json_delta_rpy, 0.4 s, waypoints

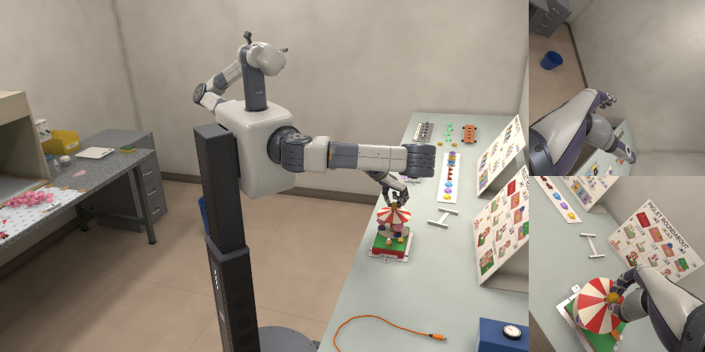R 500 -169 163, 1 0 -100, 89 -45 0, 17, tips 15 32 124, 24 64 126, 7 64 125, -10 40 60, -21 40 55. L 377 445 661, 99 10 3, 8 -93 36, 96, tips 15 12 123, 21 -106 124, 4 -106 125, -13 -107 122, -28 -104 102. Base. Camera -532 -1302 990, 37 83 -42, 89 -44 -8

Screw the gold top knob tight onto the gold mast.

{"right": {"position": {"x": 0.4, "y": -0.5, "z": -0.4}, "rotation": {"roll": -0.2, "pitch": 0.3, "yaw": -53.2}, "grip": 0.02, "thumb": {"thumb_x": 2.1, "thumb_y": 6.4, "thumb_z": -2.0}, "index": {"index_x": -1.0, "index_y": -5.1, "index_z": -2.0}, "middle": {"middle_x": -0.2, "middle_y": -3.1, "middle_z": -1.1}, "ring": {"ring_x": 0.0, "ring_y": 1.4, "ring_z": -2.7}, "little": {"little_x": -0.1, "little_y": 1.2, "little_z": -2.7}}, "left": {"position": {"x": -0.2, "y": -0.2, "z": 0.0}, "rotation": {"roll": 0.0, "pitch": 0.1, "yaw": -0.4}}, "base": {"forward": 0.7, "left": 0.6, "turn_left": 0.0}}
